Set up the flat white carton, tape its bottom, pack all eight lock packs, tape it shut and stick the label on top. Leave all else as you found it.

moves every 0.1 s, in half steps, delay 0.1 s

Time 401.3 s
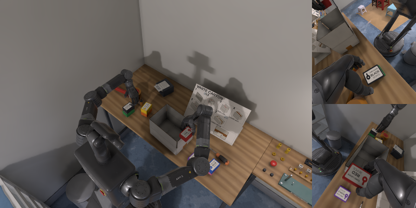C552 R537809439506595470429526566052t516512624i521579626m503579625r487572622l472574609e541781368 L436836525470595506435475572075t515498625i521408626m504408626r487407622l472406607e384787488

R402508595e443472582
R436502562
Rt499518498
R498498499
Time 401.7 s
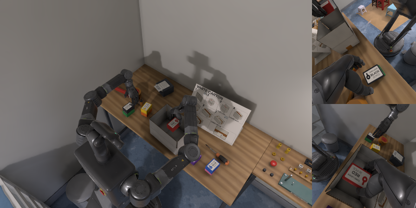C552 R518811457506595469429526566052t516512624i521579626m503579625r487572622l472574609e531777383 L436836525470595506435475572075t515498625i521408626m504408626r487407622l472406607e383787488

hold
hold
hold
R498548496500502500500
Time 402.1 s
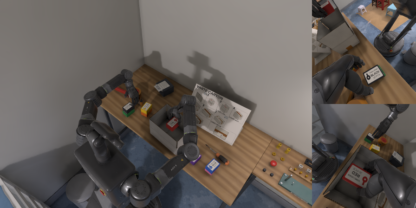C552 R518811457506595470429525566052t514512624i521579626m503579626r487572622l472574609e530777383 L436836525470595507435474572075t515498625i521408626m504408626r487407622l472406607e383787488

R499600492
R500630486500502500500
R500620486
R499604484
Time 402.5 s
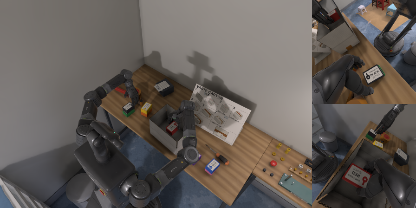C552 R518829456506595470430526567052t514512624i521579626m503579626r487572622l472574609e530789380 L436836525470595506435475572075t515498625i521408626m504408626r487407622l472406607e384787488

R497592483 L498500499
R498578482e497536483 L500520503
R498572482e498530486 L503542507500502500500
R499568484 L504558505
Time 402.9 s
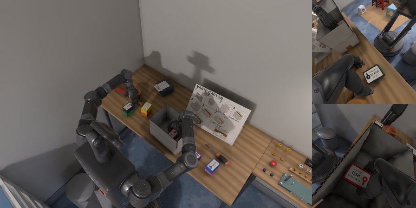C552 R518847453506595470430526567052t514512624i521579626m503579626r487572622l472574609e530797377 L436838525470595506435475572075t515498625i521408626m504408626r487407622l472406607e385788488

R499568487t502518498i500489498m501492498 L505560503t500499500i500501500m500502500r500502500l500502501
R500560490 L500560500i500499500m500501500r500503500
R499550494 L500556497t500493500i500503500m500502499l500502501
R500528497 L500536497t500498500i500502500m500501500
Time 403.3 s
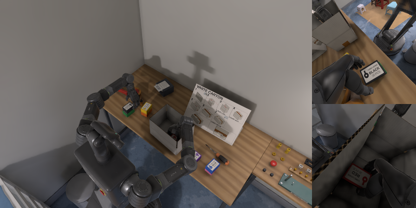C552 R518860451506595470430526567052t515512624i521578625m504579625r487572622l472574609e528802375 L436851527470595506436475573074t515498625i521408626m504409626r488409622l472408608e388792487

R500510497 Lt500496500i500502500m500502500
Lt500502499m500501500
Lt500497500i500501500m500501500
L500496497t500502500m500499500
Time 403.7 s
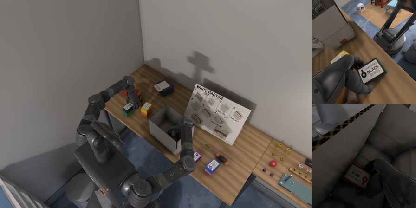C552 R518862451506595470430525567052t515512624i521578625m504579625r487572622l472574609e527803375 L436854527470595507436475573069t515494624i521410626m504411625r488410622l472408608e389793486

Lm500499500
hold
L500494497
hold
hold
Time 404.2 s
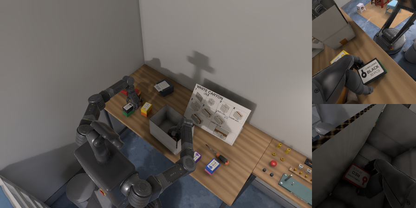C552 R518862451506595470430525567052t515512624i521578625m504579625r487572622l472574609e527803375 L436854527470595507436475573070t515496625i521411626m504410625r488410622l472408608e389793486

hold
Rt500513499i500492499m500494499 Lt500499500i500501500m500503500r500502500l500503501
Rt500505500i500497500m500498500 Lt500496500i500503500m500505500r500505500l500505501
Rt500499500i500501500m500501500r500501500l500501500 Li500503500m500505500l500505501
Rt500499500i500501500m500501500r500502500l500502500 Lt500496500i500503500m500505500r500505500l500504500
Rt500499500i500502500m500502500r500503500l500503500 Lt500496500i500504500m500505500r500505500l500504500
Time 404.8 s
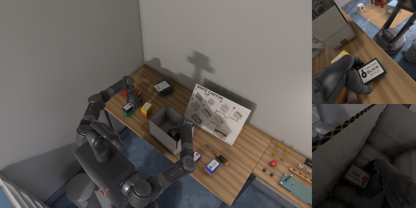C552 R518862451506595470430525567055t515510624i521580626m504580626r487572622l472574609e527803375 L436854527470595507436475573063t515492625i521414626m504415625r488414622l472414610e389793486

Rt500498500i500502500m500502500r500503500l500503500 Lm500505500r500505500l500504500
Rt500495500i500506500m500506500r500507500l500507500 Lt500496500i500504500m500505500r500505500l500504500
Ri500506500m500506500r500513500l500513500 Lt500501500i500504500m499500500r500505500l500504500
Rt500498500r500512500 Li500504500m500499500r500505500l500503500
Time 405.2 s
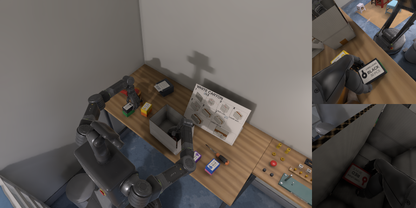C552 R518862451506595470430525567060t515508625i521583626m504583626r487576622l472578609e527803375 L436854527470595507436475573056t515490625i521418626m504419625r488420622l472419610e389793486

Lt500499500i500500499m500501500l500503500
Lt500491499i500502499m500503499
Lt500484498i500506499m500505499
R498490499 Lt501482498i500509500m500505499
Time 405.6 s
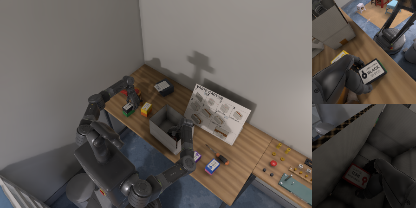C552 R518862451506595470430525567067t515506625i521587626m504587626r487588622l472589609e527803375 L436854527470595507436475573054t515489624i521419625m504420625r488424622l472423609e389793486

R500450503 Lm500506499
R500404507t500498500i500503500m500503500r500503500l500503499 Lt501483498i500511499m500508499r500502500l500502500
R502370514t500496500i500505500m500505500r500505500l500505498
R500360517e513430524 L499488494
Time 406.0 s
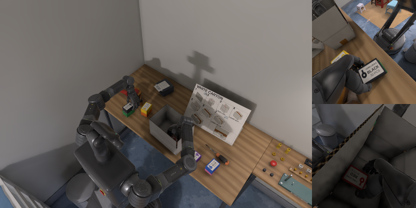C552 R518854452506595470430525567068t515505625i521588626m504588626r487588622l472590609e529800376 L436854527470595507436475573052t515487624i521420626m504420625r488425622l472423609e389793486

R500354517e506422529 L502442494e488474506
R502352511e505418528 L507388490e483454513
R512358497 L513346485e488442513
R529372474501500498500 L521340474e499446512
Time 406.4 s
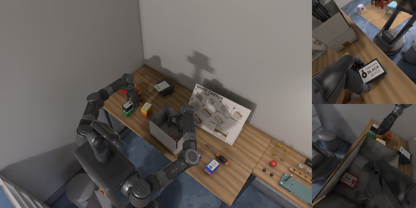C552 R518823456506595470430525567075t515502625i521592626m504592626r487593622l473592608e532782381 L437841526470595507436475573052t515487624i521420625m504420625r488426622l472425609e386786488

R556408439502500497500 L535348461e513450509
R582440409505500496500 L552368448e523448509
R608472380506500495500 L576404431e537458507
R619490364506500495500 L597440419e552476503
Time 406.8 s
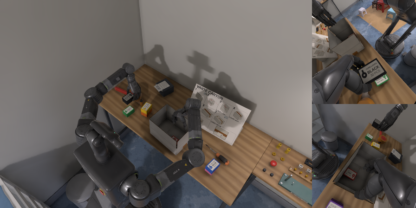C552 R530807444508596473431525567075t515502625i521592626m504592626r487593622l473592608e542778367 L445813519470595507436475573052t515487624i521420625m504420625r488426622l472425609e389776490

R624498355505500493500 L615474405e567496499
R622500356506498492500 L625494398e581506494
R615512366506498492500 L628504393500502500500e590508488
R605530378505498493500 L631504392
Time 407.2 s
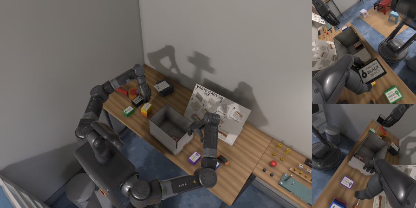C552 R554807417513596477431526568075t515502625i521592626m504592626r487593622l473592608e550779341 L467809501469595507436474573052t515487624i521420625m504420625r488426622l472425609e403776489

R584564403503500495500 L631504392
R565594426503500495500 L632504395
R546624447503500495500 L632504395
R534632460503500495500 L623504401e612488447
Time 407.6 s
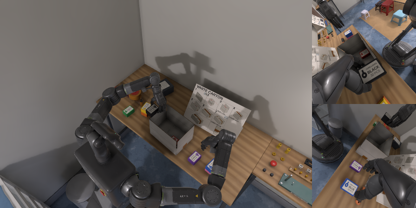C552 R571821400516597480432526569075t515502625i521592626m504592626r487593622l473592608e549786327 L493810480469595507437474573052t515487624i521420625m504420625r488426622l472425609e425777482

R516592477 L578502433
R504538491 L531498471
hold
hold
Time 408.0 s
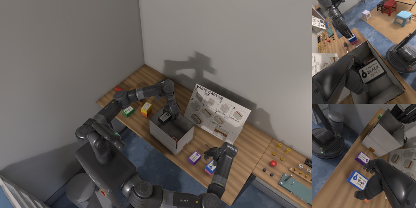C552 R575837395518597481432525569075t515502625i521592626m504592626r487593622l473592608e548790324 L508810469469595508437473573052t515487624i521420625m504420625r488426622l472425609e434775477

hold
hold
hold
L498500499
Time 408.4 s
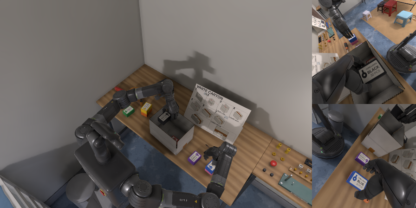C552 R574836396518597481432526569075t515502625i521592626m504592626r487593622l473592608e548790324 L507810469470595507437474573052t515487624i521420625m504420625r488426622l472425609e434775477

hold
hold
hold
hold
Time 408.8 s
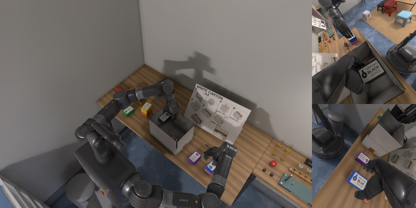C552 R574836396518597481433526569075t515502625i521592626m504592626r487593622l473592608e548790324 L507811469470595507437474573052t515487624i521420625m504420625r488426622l472425609e434776477

hold
L494546501503500495500
L492594501509500491500
L487626501510500490500
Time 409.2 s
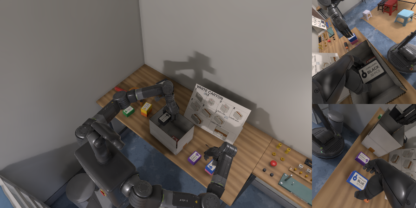C552 R574836396518597481433526569075t515502625i521592626m504592626r487593622l473592608e548790324 L507819469472596510436474572052t515487624i521420625m504420625r488426622l472425609e432781478

L487616501510500490500
L483604500506500492500
R498500499 L483590500505500493500e472542502
R497520493500504500500 L481580499
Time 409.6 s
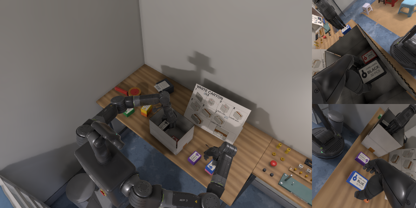C552 R574836396518597481432526569075t515502625i521592626m504592626r487593622l473592608e548790324 L505838470477596514435474571052t515487624i521420625m504420625r488426622l472425609e427790479

R497542490500506500500 L483574500
R498558489500508500500 L484570501
R497560493t500502500i500498500m500497500r500497500l500499500 L487568501
R498560496t500503500i500499500m500499500 L490560500
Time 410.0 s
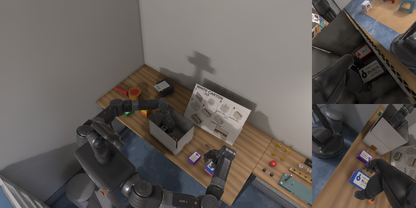C552 R574845394517597481435526572075t515502625i521592626m504592626r487593622l473592608e547793322 L502853470478596515435474571052t515487624i521420625m504420625r488426622l472425609e423797478

R496556499t500509500i500496500m500498499 L493550500
R497536500t500501500i500499500 L496528499
Ri500499500m500499500
Lt502483498i499510499m501508498
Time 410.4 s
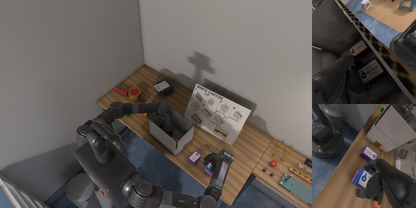C552 R574854394517597481435526572069t515506625i521589626m504589625r487590622l473588610e546797322 L502862470478596515435474571052t515487624i521420625m504420626r488426622l472425609e422801476

hold
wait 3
R496496502 L496498502
hold
hold
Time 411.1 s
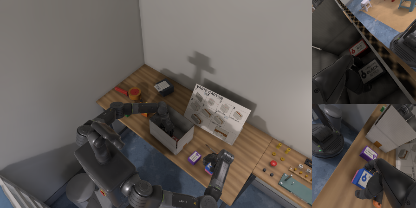C552 R574854394517597481435526572070t515505625i521589626m504589625r487590622l473588610e546797322 L501862470478596515435474571052t516487624i521420625m504421625r488426622l472425609e422801476

hold
Rt500502500i500498500m500497500r500497500l499500500 Lt501487499i499508499m500505499
Rt500504500i500496500m500495500r500495500l499498500 Lt500496500i500503500m500502500
Rt500504500i500496500m500495500r500495500l499499499 Lt500501500i500499500m500499500r500499500l500499500
Rt500504500i500496500m500495500r500495500l499501499 Lt500501500m500499500r500498500l500498500
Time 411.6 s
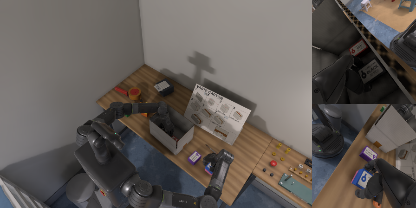C552 R574854394517597481435526572063t515508625i521586626m504585625r487585622l473583611e546797322 L501862470478596515435474571054t516489624i521419625m504420626r488426622l472424610e422801476

Rt500504500i500496500m500495500r500495500l499503498 Lt500501500i500498500m500498500r500497500l500497500
Rt500504500i500495500m500495500r500495500l499503498 Lt500502500i500498500m500498500r500497500l500497500
Rt500504500i500495500m500495500r500495500l499508498 Lt500505500i500494500m500494500r500493500l500493500
Rt500499500i500495500m500501500r500495500 Li500495500m500494500r500488500l501491500
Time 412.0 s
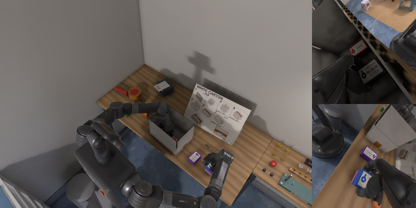C552 R574854394517597481435526572056t515510625i521581626m504581626r487580622l473584611e546797322 L501862470478596515435474571060t516491624i521416625m504417626r488422622l472420610e422801476

Rt500503500i500499500m500499500 Lt499503500r500490500
Rt500511499i500497499m500498499r500499500 Lt499501500
Rt500519498i500494499m500495499r500499500 Ll500497499
Rt500519498i500492499l500499500
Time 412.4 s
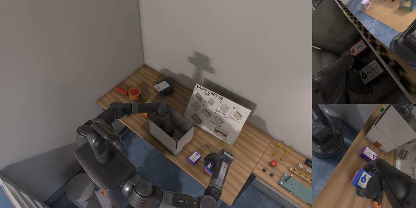C552 R574854394517597481435526572054t516511624i521580625m504580625r487578622l472590609e546797322 L501862470478596515435474571067t515494624i521413625m504413626r488412622l473413610e422801476

Rt500518498i500490499m500494499r500497499 L498492499
Rm500493499 L503452500498500503500
Rl500498500 L508406499495500504500t500502500i500497500m500497500r500497500l500497499e519454511
L514372498493500507500t500504500i500495500m500495500r500495500l500496499
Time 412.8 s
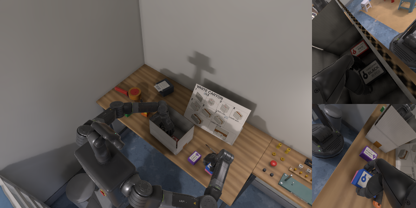C552 R574854394517597481435526572052t516513624i521580625m504580625r487578621l472589609e546797322 L502854470476596513435474571068t515495624i521412625m504412626r488411622l473409608e423798477

R494488501r501498500 L514364498490500510500t500504500
R492442504l500498500e510474497 L517358497490500510500
R491386509 L513352502493500507500
R485346514 L498358513498498503500
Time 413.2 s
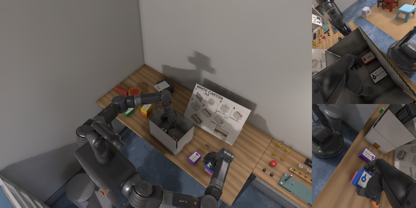C552 R573845395517597481435526572052t516513624i521580625m504580625r488579622l472586609e547793322 L506827469471595508436475573076t515498624i521408625m504408626r488407622l473406607e430785478

R475338521l500499500 L478374531502496501500e495430514
R460348538 L447406560504490498500
R448368559500498500500 L422440589506486495500
R428404586t499517498l500499500 L395472619507482493500
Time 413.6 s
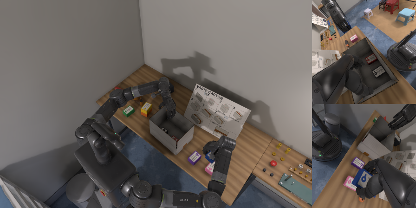C552 R567816402517597481435525572052t516513624i521580625m504580625r488579622l472585609e550784328 L498808479472596508432474569076t515498624i521408625m504408626r488407622l473406607e424775483

R409440610 L383492633510480493500
R393476632e489488615 L382512630510480493500
R381494646500498500500e477492629 L393530618510480493500
R378504649l500499500e464492636 L415562592507484493500
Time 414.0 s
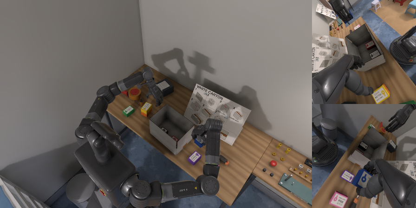C552 R551809422517597481435526571052t515513624i521580625m504580625r488579622l472584609e549782342 L479808501475596511423474559076t515498624i521408625m504408626r488407622l473406608e407776488

R376506652e449492643 L432594572508486496500
R379506652500498500500 L451624548505490496500
R385506644 L463632535504492498500e463548493
R424502593 L479592519504496498500
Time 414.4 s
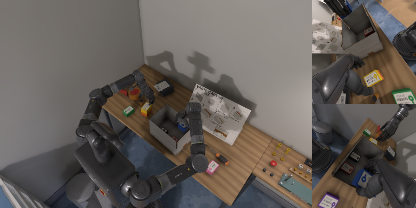C552 R525810455517596480433527570052t515513624i521580625m504580625r488579622l472583609e536779376 L466831516477597512418474550076t515498624i521408625m504408626r488407622l473406608e391785488

R468500538t501518498l500499500 L491538506503498500500
L502500494
R504498491 L504494491
R502498494503500500500
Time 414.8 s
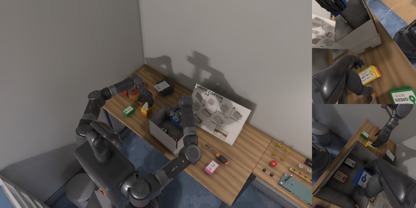C552 R521811460518596480434526570052t515513624i521580625m504580625r488579622l472582609e533778380 L465836517477597513417474549076t515498624i521408625m504408626r488407622l473406608e390787488

hold
hold
hold
hold
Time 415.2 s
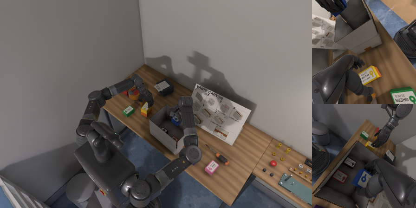C552 R520811460518597481434526570052t516513624i521580625m504580625r488579622l472582609e533778380 L464836517477597513417474549076t515498624i521408625m504408626r488407622l473406608e390787488

hold
R502498494 L502496494
R503498492 L503494492
hold
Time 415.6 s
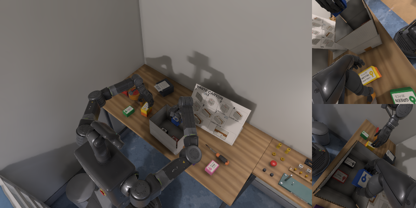C552 R521811460518597481434526570052t516513624i521580625m504580625r488579622l472582609e533778380 L465836516477597513417474549076t515498624i521408625m504408626r488407622l473406608e390787488

L502496497
hold
hold
R504548498
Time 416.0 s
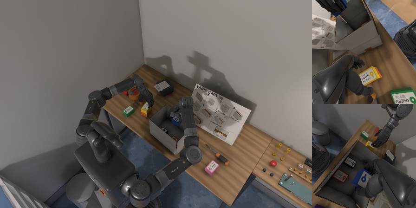C552 R521811460518597481434526570052t516513624i521580625m504580625r488579622l472582609e533778380 L465836516477597513417474549076t515498624i521408625m504408626r488407622l473406608e390787488

R506598499
R510630497i499490499r500497500l500499500
R511620498
R512604497e490544493
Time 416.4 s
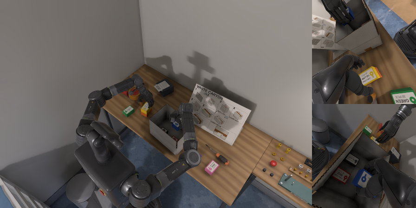C552 R523832460518597481434526570052t516513625i521580625m504580625r488578622l472581609e532789378 L465836516477597513417474549076t515498624i521408625m504408626r488407622l473406608e391787488

R512590497 L498500496
R514576498m501494499l500499500 L500520497500502500500
R514572498 L503542500
R512570497 L504558501500504500500
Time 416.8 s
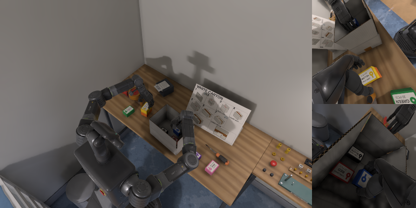C552 R525847460518597481434526570052t516513625i521580625m504580626r487578622l472580609e531794377 L465838516478597513417474550076t515498624i521408625m504408626r488407622l473406608e390787488

R510566497r500497499l500498500 L503560500t500497500i500502500m500502500r500502500l500502501
R507558497 L501560498m500501500r500503500
R502548497 L500556497t500491500i500505500m500502499
R501530496 L500536497t500499500i500501500
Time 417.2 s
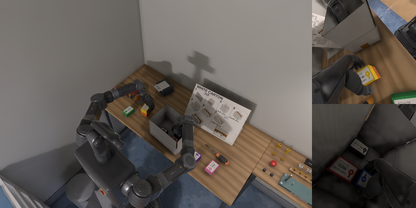C552 R527861460518597481434526570052t516513625i521580625m504580626r487578621l472578609e527801378 L466852517478597513418474551070t515494625i521411625m504409625r488410622l472408608e393793486

Rt500517497i500490499l501498500 Lm500501500
hold
hold
Lt500501500
